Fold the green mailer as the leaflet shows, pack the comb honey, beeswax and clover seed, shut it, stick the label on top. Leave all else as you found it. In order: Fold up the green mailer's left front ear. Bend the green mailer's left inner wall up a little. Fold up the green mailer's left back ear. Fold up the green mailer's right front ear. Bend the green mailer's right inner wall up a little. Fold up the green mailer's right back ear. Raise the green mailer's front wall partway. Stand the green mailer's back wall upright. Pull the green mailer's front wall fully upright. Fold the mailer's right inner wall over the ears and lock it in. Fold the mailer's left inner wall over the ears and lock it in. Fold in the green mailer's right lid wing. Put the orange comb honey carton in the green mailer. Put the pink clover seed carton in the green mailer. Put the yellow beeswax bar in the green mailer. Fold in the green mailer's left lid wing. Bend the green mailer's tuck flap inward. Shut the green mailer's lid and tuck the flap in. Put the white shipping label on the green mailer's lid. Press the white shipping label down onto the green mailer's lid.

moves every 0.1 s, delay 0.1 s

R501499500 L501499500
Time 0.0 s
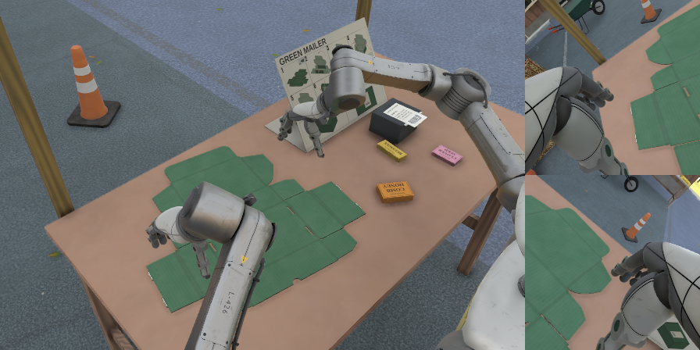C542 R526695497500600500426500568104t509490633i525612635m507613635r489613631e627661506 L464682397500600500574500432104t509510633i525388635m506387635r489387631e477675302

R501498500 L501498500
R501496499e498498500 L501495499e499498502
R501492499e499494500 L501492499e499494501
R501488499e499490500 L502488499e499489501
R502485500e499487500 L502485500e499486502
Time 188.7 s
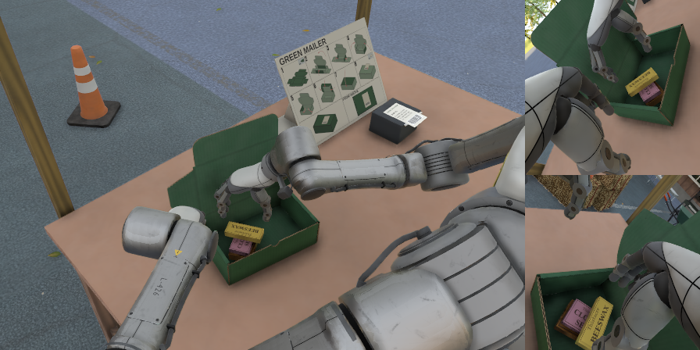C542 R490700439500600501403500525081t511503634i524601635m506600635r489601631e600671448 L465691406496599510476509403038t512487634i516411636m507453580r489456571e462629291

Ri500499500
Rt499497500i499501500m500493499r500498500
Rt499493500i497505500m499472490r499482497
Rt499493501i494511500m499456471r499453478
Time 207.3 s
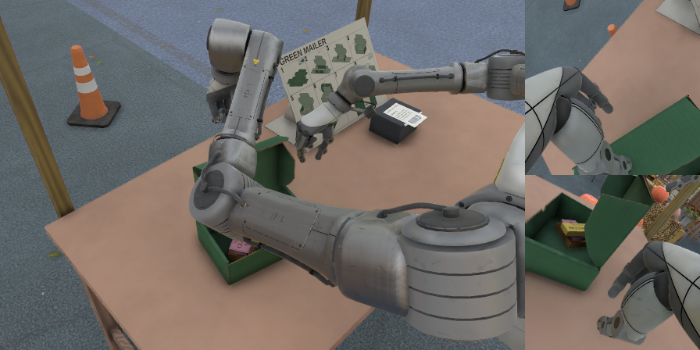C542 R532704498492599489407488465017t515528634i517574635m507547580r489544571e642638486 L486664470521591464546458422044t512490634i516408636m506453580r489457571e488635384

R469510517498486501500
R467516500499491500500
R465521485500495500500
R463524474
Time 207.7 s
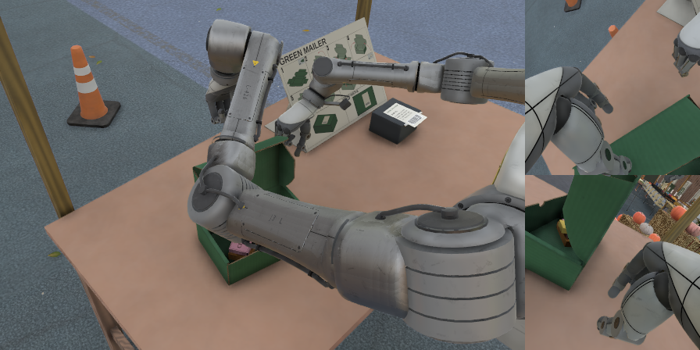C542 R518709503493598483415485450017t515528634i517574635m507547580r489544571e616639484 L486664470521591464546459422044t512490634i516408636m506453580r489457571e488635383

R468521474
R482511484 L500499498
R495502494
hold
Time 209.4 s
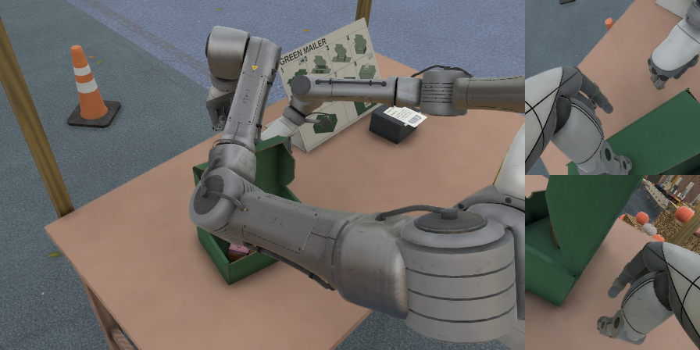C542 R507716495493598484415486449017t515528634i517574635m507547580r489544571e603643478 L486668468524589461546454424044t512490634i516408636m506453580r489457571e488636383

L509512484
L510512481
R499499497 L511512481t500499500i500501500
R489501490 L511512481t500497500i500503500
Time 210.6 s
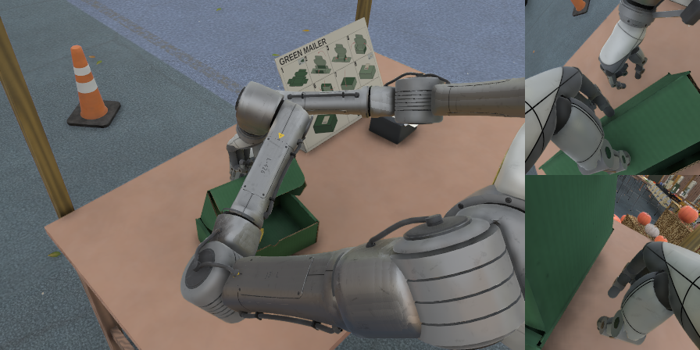C542 R490720481494598483415486449017t515528634i517574635m507547580r489544571e586643469 L497684450514596475550471418035t513485634i516414635m507453580r489457571e485657359

R492501478 L509514486517500510500t500498500
R495502478 L509514487517500510500t501489500i501509500m500500499r500500499
R496501479 L508513487516500510500t501488499m500500498r500500497
R498500487 L505509492511500506500t501489499m500500497
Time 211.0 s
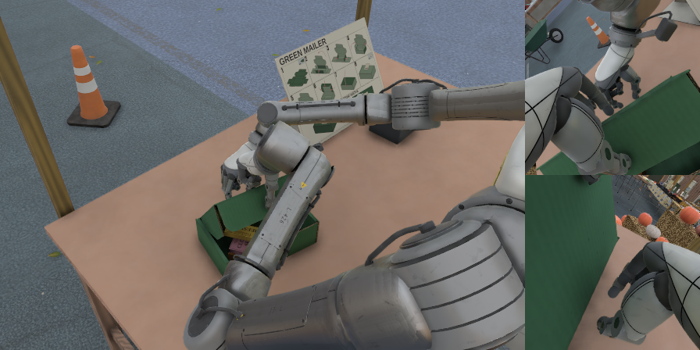C542 R485721472494598484415487449017t515528634i517574635m507547580r489544571e585645466 L500689445500600499552499415037t513486634i516413636m507453580r489457572e488667344

L502504497t501491499r500499497
R502499499 L500501500501500501500t500492499i500505499m500500498
Lt500493499
Lt500492499i500506499m500500498r500500498
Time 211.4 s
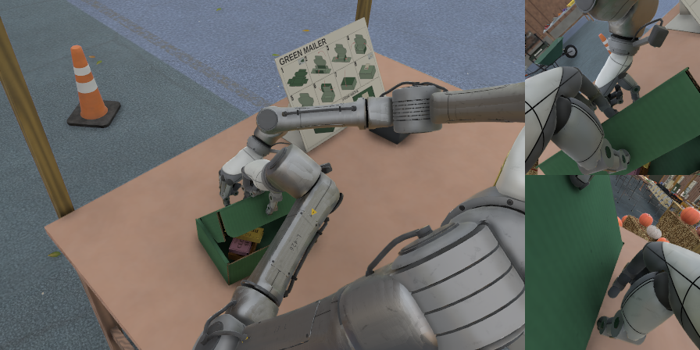C542 R484721469494598484415486449017t515528634i517574635m507547580r489544571e585646466 L501692443495599509552510415031t513482634i516417635m507453576r489456568e490670337

L501500500t500492500m500500497r500500497
Lt500493500i501505500m500500497
Lt500495500i501503500r500499498
R502499500 Lt500497500i501502500
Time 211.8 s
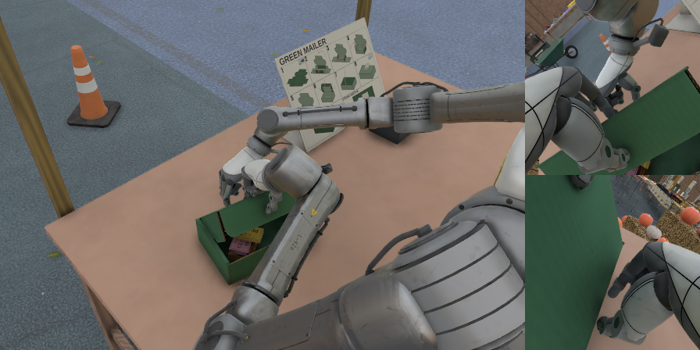C542 R485721469494598484415486449017t515528634i517574635m507547580r489544571e586646466 L501692443494599509552510415030t513481634i516417635m507453573r489456565e490670337

Lt499498500i500501500m500500501r500500501
Lt499498500m500500502r500501502
Lt500498500i500501500m500500503r500501503
Lt499498499m500500503r500501503
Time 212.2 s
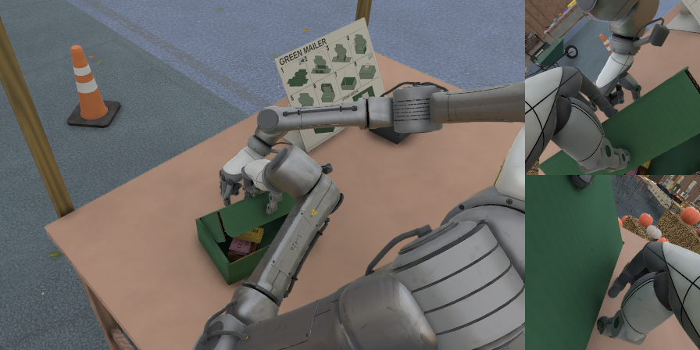C542 R485721469494598484415486449017t515528634i517574635m507547580r489544571e586646466 L501692443494599509552510415031t513482634i516417635m507453574r489455565e490670337

Lt499498499i500501500m500500503
R502498497 L501503498503500502500t500495499i501505499
R505498493 L503508494509500505500t500492499i501507499m500500499r500500499
R506499492 L505512491513500507500t500491499e509512472
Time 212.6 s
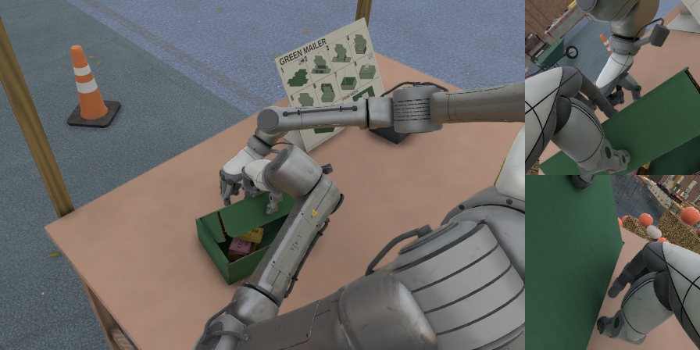C542 R485721469494598484415486449017t515528634i517574635m507547580r489544571e586646466 L501692443494599510552512415032t513483634i516417635m507453576r489456568e490671336

R505499495 L506514490514501508500t500491499
L506515490513501508500t499492500
R501499498t500501500 L506516491511500507500t499493500i500506500
Rt500506499i500495499m500500499r500500499 L505515492509500506500t499493500r500499499
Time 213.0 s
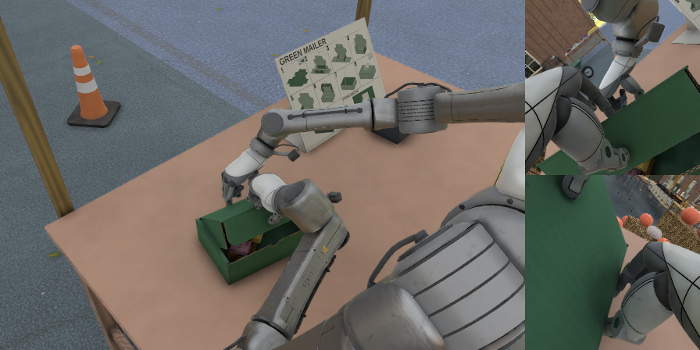C542 R486721467494599484415486449017t515528634i516574635m507547580r489544571e589647467 L503697440484595527549532419028t514480634i517418635m507453575r489456567e494676324

R502498497t501510498i501490498m500500496r500500497 L505515493507500505500t499493499m500500499
Rt501511497i502489497 L504515493506500504500t499494499m500500498r500499498
R502499498t500508498i501492498m500500497r500500497 L504514493504500502500t499495499i501506499m500500497r500499497
Rt500502500i501497500m500500497r500500497 L503511495502500501500t499496499i501504499
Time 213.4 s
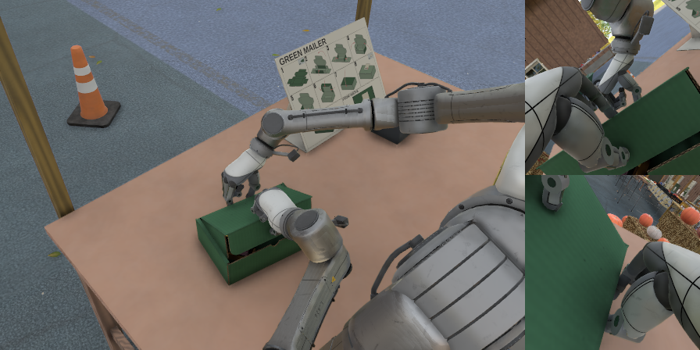C542 R486721467494598484415486449008t516534633i517568634m507547577r489544569e589647468 L504702438477590537546544423028t514479634i516418635m507453574r489455566e500680316

Rt499498501i500501501m500500497r500500497 Lt499497499i501502499r500500499
Rt499496501i500503501m500500497r500501497 Lt499497499i500502500m500500501r500501502
Rt499496501i500504501 L500500500t499497499i500502500m500500503r500501503
Rt499496501m499500500r500501500 Lt499494499i500506500
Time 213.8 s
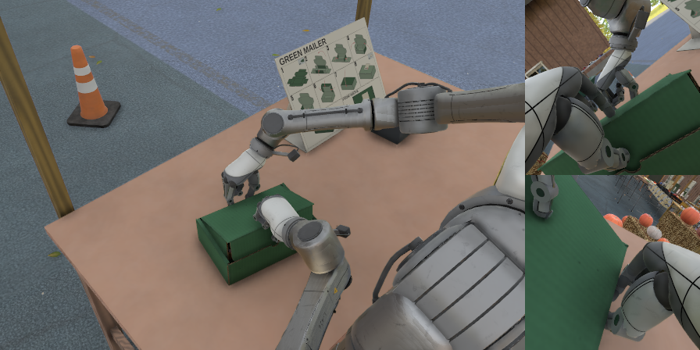C542 R486721467494598484415486449006t516535633i517567634m507547573r489544565e589647468 L505705436476589539546546424030t513481634i517417635m507453572r489455564e502681314

Rt499496501i500504501m500500502r500500502 L501501499496500498500t499497500i500503500m500500501r500499500e493496506
Rm500500503r500499503 L501501498490500494500t500499500i501500500m500500498r500499498
Rt499497500m500500503r500499503 L502503496485500491500t500501500r500500498
Ri500503500m500500503r500499503 L504506495482500490500i500499500
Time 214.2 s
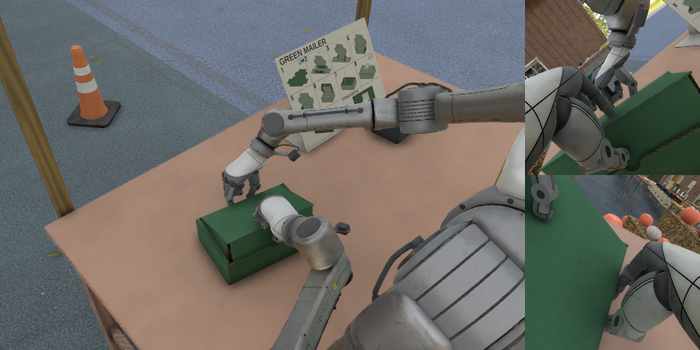C542 R486721467494598484415486449011t515531634i517570635m507547574r489544566e589647468 L505705436480592534548540422029t514480634i517416635m507453574r489455565e500680316

L504509495483500491500t500503500
Rm500500502 L504510496487500492500i500501500e491494515
Rr500500501 L502512496491500495500t499504500i501500500
Rt500501500i500500501 L501513497494500497500
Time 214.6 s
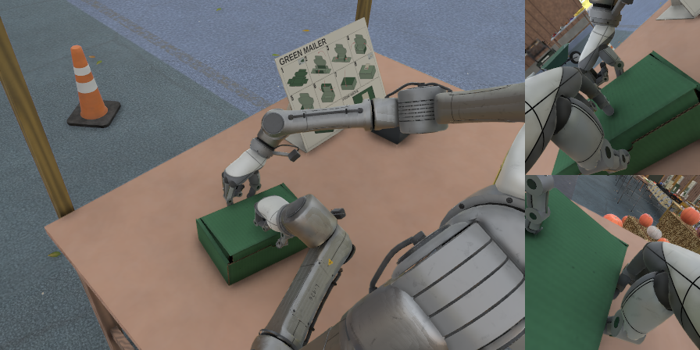C542 R486721467494598484415486449014t515529634i517571634m507547577r489543569e589647468 L507709433492599513551515415034t513483634i516412635m507453573r489455564e497677322

Rt500503500i500498500m500500499r500501499 L501510498497500498500
Rt500504500m500500497r500501497 L501505499i500502500
Rt500502500i500499500 L501503499499500499500i500503500
Rt499500500i500501500
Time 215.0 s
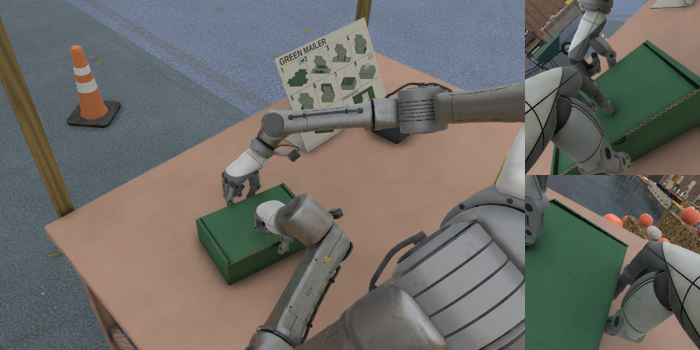C542 R486721467494598484415486449012t515531634i516570635m507547577r489544568e589647468 L507712433495600508552510415038t513486634i517410635m507453573r489455564e496677323

Li501504500
R501493503t500499500i500502500m500500501r500500501 L500497499t500503500i501501500m500500503r500501503
R500483513t500499500m500500502r500500502 L501486499m500500505r500501505
R504471519e503483513 L500476500t500499500i499504500m500500507r500501507
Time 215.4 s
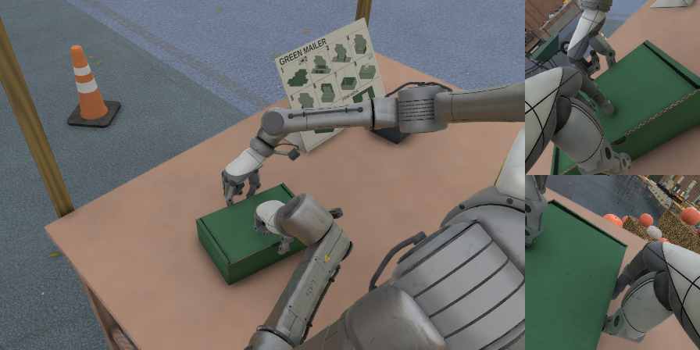C542 R486720468494598484415486449013t515530634i516571635m507547576r489544567e589647468 L507712432496600508552509415039t512487634i517411635m507453574r489456566e496677323

R513464518t500498500i500502500m499499503r500499504e515482521 L501471500t501494500i499507500
R522460516m499500502 L499471496t501490500i499510500r500500502
R529459515500501501500m500500502 L494471490500502501500t501491500i500511500
R535464515500503502500m500501502 L489476488501505500500t501493500i500511500e479485490
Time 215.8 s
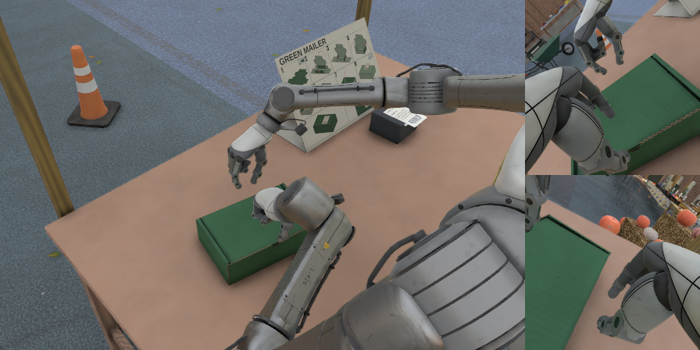C542 R492705476494599484415486449015t515528634i517573635m507547579r489543571e596640476 L507701432496600507551509415029t513481634i516419635m507453580r489457571e494675325

R540474517499506504500 L486485492501511500500t501493500i500504500e475481486
R545485520498508505500 L484493498502516500500t501492500i500504500e475479484
R549494523498510507500 L483498503503519500500t500499500i501504500e475477483
R552499523498512508500 L484501505504520500500t500490498i502515497m500500498r500500498e475476485
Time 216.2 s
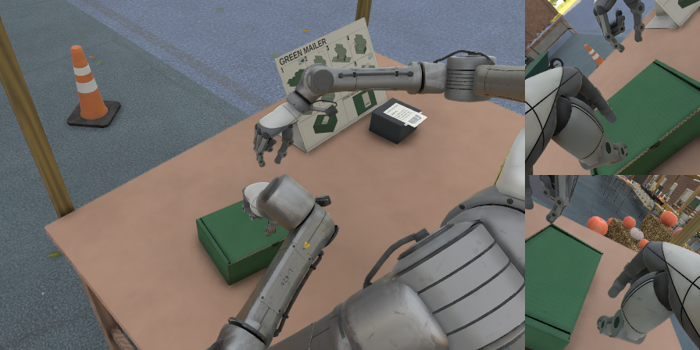C542 R508696483486598485412481457016t515528634i517574635m507547580r489543571e617638485 L501695429497599510536511407016t515472634i516427635m507453580r489457571e485669320

R553501524498513508500 L485502505504520500500t500499500i500501500m499500500r500500501
R553501524498512508500 L486502505503520500500t500497500i500501500r500500501
R553501523499512508500 L485502505503519499500t501489498i501508498m500500499r500500498
R553501524499512508500e556497490 L485502505503519499500t500501501i499497501m500500501r500500499
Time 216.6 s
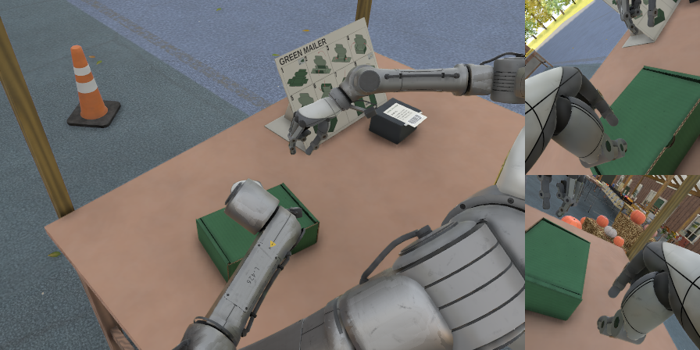C542 R529695494472595486409470474016t515528634i517574635m507547580r489543571e645639485 L495696432500599515508515401010t515469634i517432635m506453580r489457572e475659315

R552501524498513508500 L486502504504519499500m500500501r500500501
R552500524498513508500 L486501505504519500500r500500502
R552501523499512508500 L485502505503518500500
R552500523499512508500 L485503505503519499500
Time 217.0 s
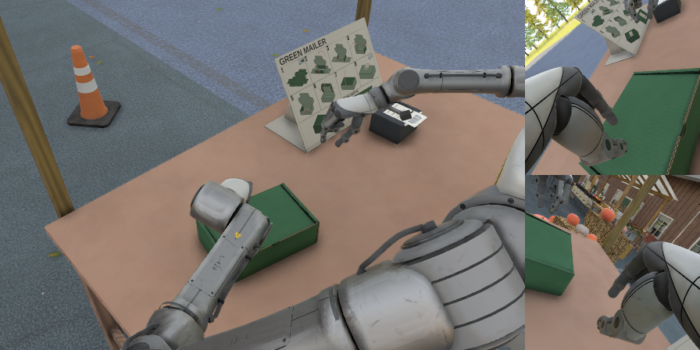C542 R550695504460591491409459491016t515528634i517574635m507547580r489543571e668638480 L489697435505598519481519404012t515470635i517430635m507453581r489457572e466646315

R552501523499512508500 L484504505503521499500
R552501523499513508500 L483505505503519500500
R552501523499513509500e532512470 L487507504502513500500
R552501523499512509500 L493511501501508500500e496485519
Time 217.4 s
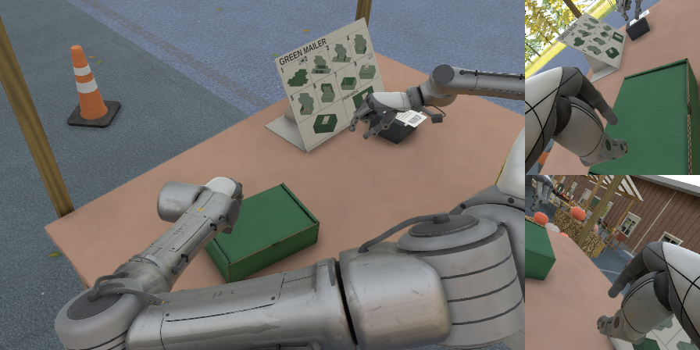C542 R571695514448586498415448507016t515528634i517574635m507547580r489543571e685639469 L483700437510597521457523413012t515470635i517430636m507453581r489457572e457627323

R552501522499512508500 L499515499e501500512
R551501522498512508500 L500518499e504509508
R551500522498513508500 L500519498e505512506
R551501522499513508500 L500517499e505513505
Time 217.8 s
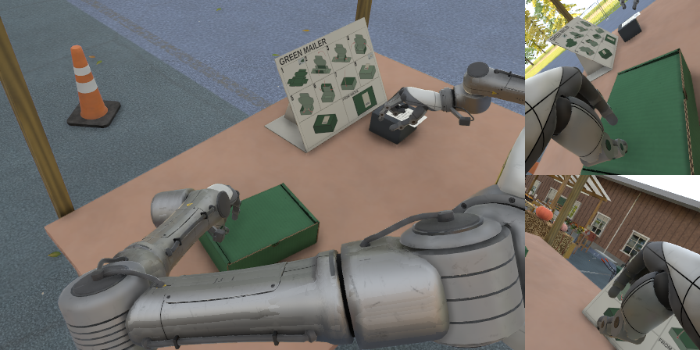C542 R591695524439579506424439522016t515528634i517574635m507547580r489543571e696645456 L482706438511597521453524415012t515470635i517430636m507453581r489457572e457625328

R551501522499513508500 L501516498e504511504
R551501522499512508500 L501511498e503508504
R550501522499512508500 L500508498e502505503
R548502522499512508500
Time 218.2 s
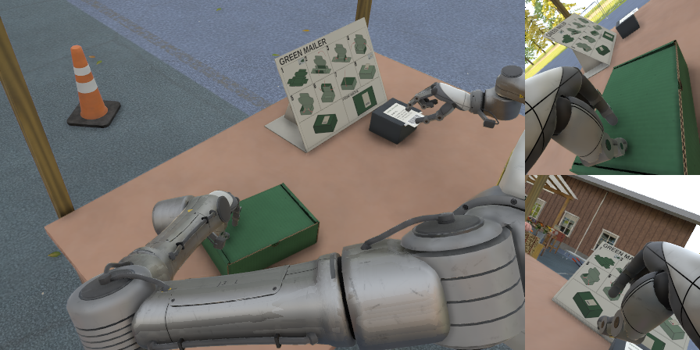C542 R613695534432571516437431536016t515528634i517574635m507547580r489543571e700652446 L482710437511597521453523415010t516468634i517430636m507453581r489457572e458628329

R544504522499511508500
R537510519501509508500 L502507500501500499500t499504501
R525520514503507509500
R513530509505505509500e468525504 Lt499505501
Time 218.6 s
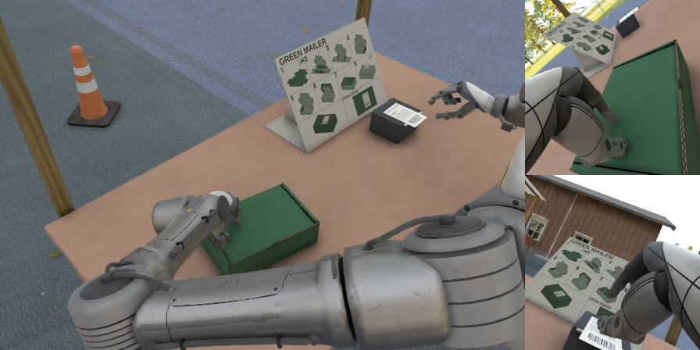C542 R630698542427563527451424544016t515528634i517574635m507547580r489543571e697659440 L482710437511597521453523415010t516468634i517430636m507453581r489457572e458628329

R503537506507502508500
R497532503507501506500 Lt499505501
R495517500 Lt499505501
Lt499505501
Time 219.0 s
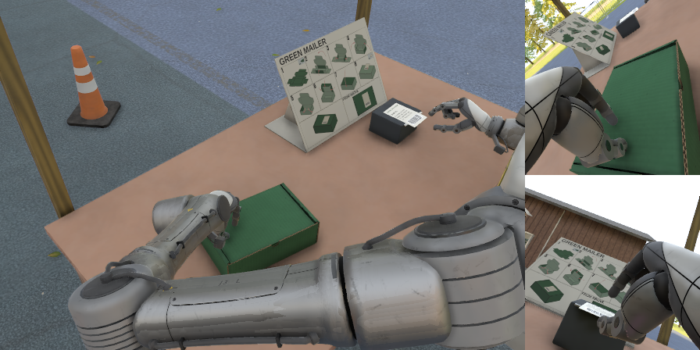C542 R632711545421552534461416538016t515528634i517574635m507547580r489543571e683668444 L482710438511597520453523415011t515469634i517430636m507453581r489457572e458628329

hold
R500499499 Lt499506502
R497502502
R492507508
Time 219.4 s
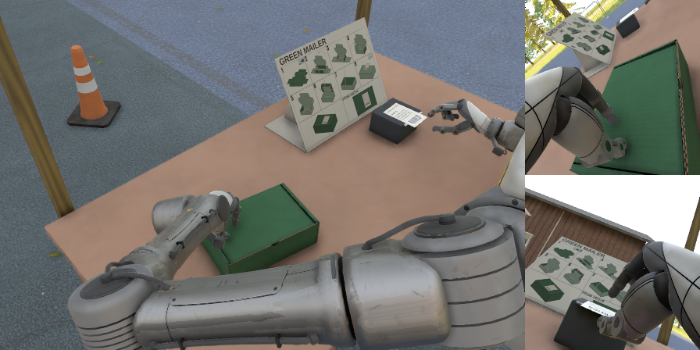C542 R631711545422552534461416538016t515528634i517574635m507547580r489543571e682668444 L481710438511597521453523415011t515468634i517430636m507453581r489457572e458628329

R487509512 Lt499507502
R486508512499500500500
R487505511t500503500i499499500 Lt499508502
R488502511t501504500i500497500
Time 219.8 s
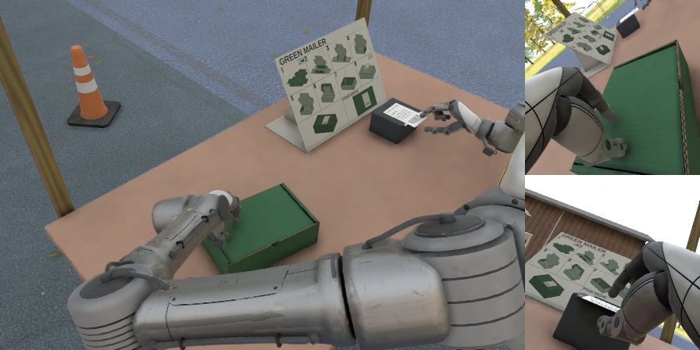C542 R627715550421552534461416539016t515528634i517574635m507547580r489543571e675668451 L482710438511597520453523415011t515468634i517430636m507453581r489457572e458628329

R490500509
Rt500503500i500497500
Rt501503500i500497500 Lt499508501
Ri500497500
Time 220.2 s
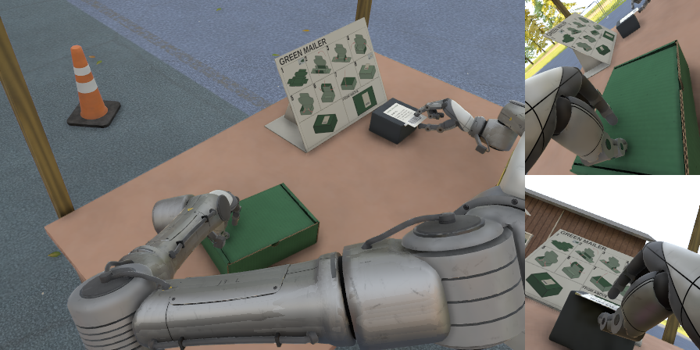C542 R624715553421552534461416539010t516533634i517571635m507547580r489543571e670666456 L482710438511597520453523415011t515469634i517430636m507453581r489457572e458628329

Rt500503500i500497500 Lt499509501
Rt500503500i500497500
Ri500497500
Rt500503500i500496500
Rt500503500i500496500
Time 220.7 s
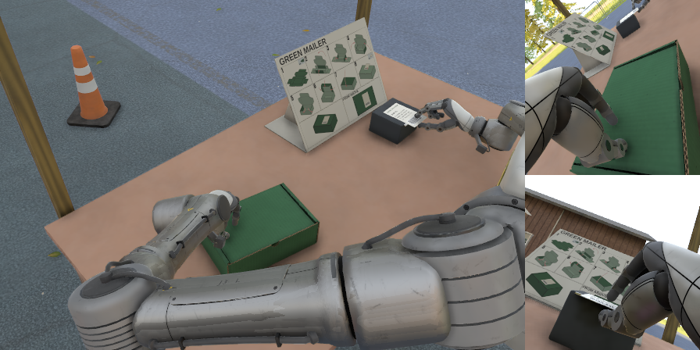C542 R624715553422552534461416539005t516536634i517567635m507547580r489543571e670666456 L482710438511597521453523415012t515469634i517430636m507453581r489457572e458628329

Ri500496500 Lt499509502
Rt500503500i500496500
Rt500503500i500496500 Lt498510502
Ri500496500
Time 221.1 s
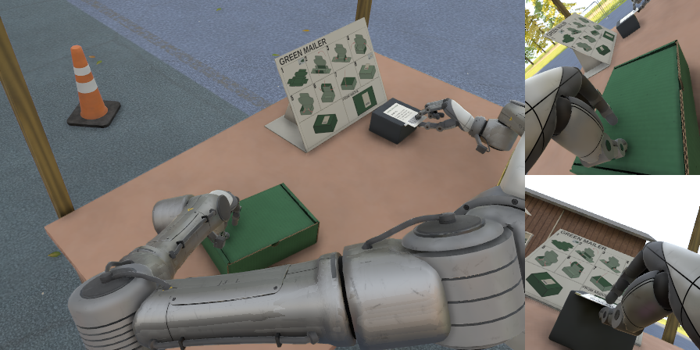C542 R624715553422552534461416539000t517539634i517563635m507547580r489543571e670666456 L482710438511597521453523415012t515469634i517430636m507453581r489457572e458628329

Rt500503500i500496500
Rt500503500i500499500
Rt500502500i500501500
Rt500503499i501495498m500500499r500500499
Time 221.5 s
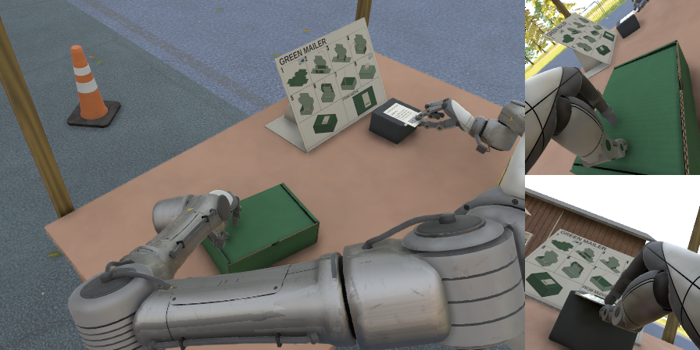C542 R624715553422552534461416539000t517541634i517560636m507547580r489543571e671666456 L482710438511597521453523415012t515469634i517430636m507453581r489457572e458628329

Rt501507498i502490497m500500497r500500497
Rt501510496i502487495
R497500500t501510496i502488496m500500497r500500497
Rt501510497m500500497r500500497 Lt498510502
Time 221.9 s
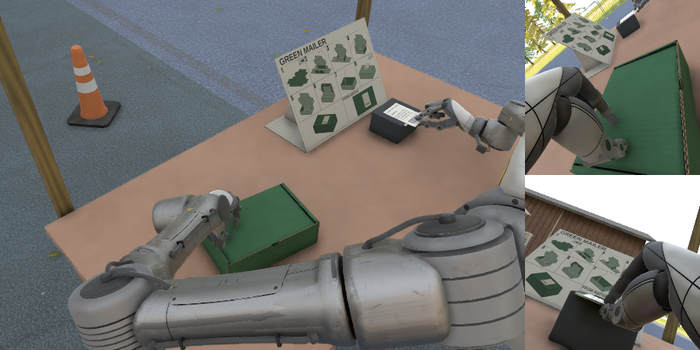C542 R624715553422552534461416539000t517543634i518559635m507547578r489543569e670666456 L482710438511597521453524415012t515469634i517430636m507453581r489457572e458628329

Rt501509497m500500497r500500497
Rt501509497m500500497r500501497
Rt501510497m500500497r500501497 Lt498511501
Rt501510497m500500497r500501497
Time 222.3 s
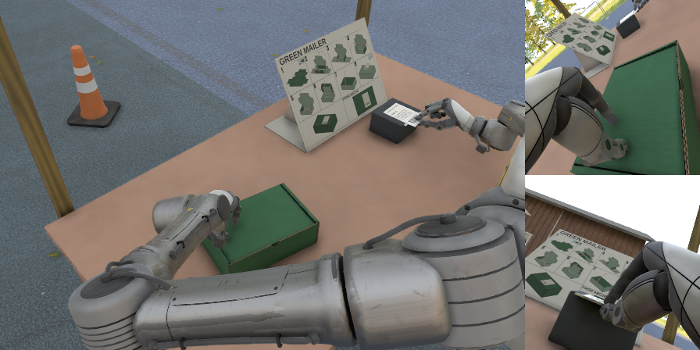C542 R624715553421552534461416539000t517543634i518558635m507548574r489544565e670666456 L482710438511597521453524415012t515469635i517430636m507453581r489457572e458628329

R497497500t501510497m500500497r500501497
R496491501t501510497m500500497r500501497
R495487502t501510496m500500497r500501498
R495485502t500509497m500501497r500501499
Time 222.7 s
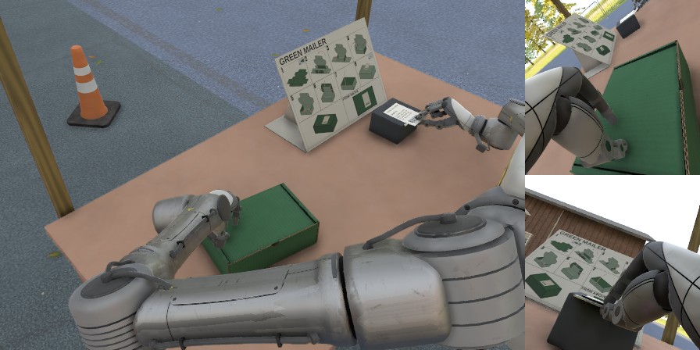C542 R623713553422552534461416539000t517544634i518557635m507548571r489545562e671667455 L482710438511597521453524415012t515470634i517430636m507453581r489457572e458628329

R496483501t500508497r500501499e510499497
R497480500e512497496
R498475499e515497494
R498470499e517496492
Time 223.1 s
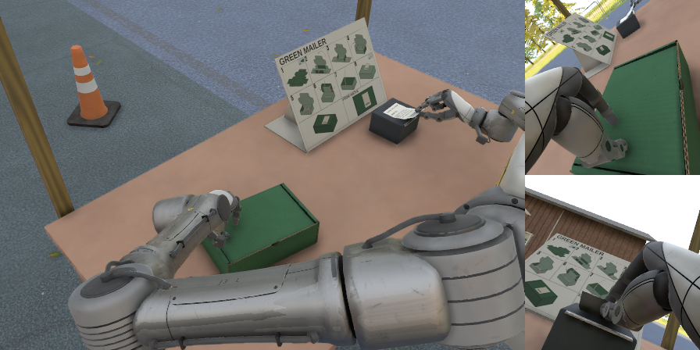C542 R622707554422552534461417539000t518545633i518557635m507549568r489546560e675666452 L482710438511597521453523415012t515470634i517430636m507453581r489457572e458628329

R499466499e519495493
R500465499e518493494 Lt498511502
R498468497e517493494
R494470494e516493494
